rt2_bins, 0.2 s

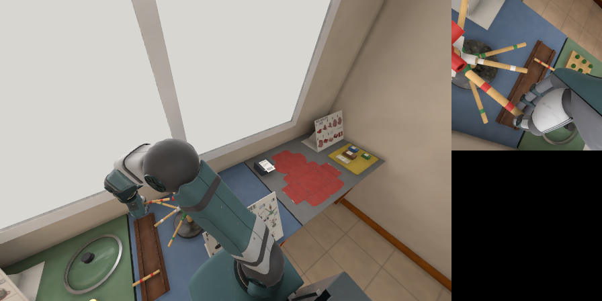R 500 295 316, 64 -10 -76, -73 22 -64, 7, tips 15 35 125, 24 57 126, 7 57 125. Base. Camera 13 133 966, 65 -35 -67, -48 -88 0

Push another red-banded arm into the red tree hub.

0 128 125 127 128 128 127 255 128 128 128 128 128 128 128 128 128 128 128 128
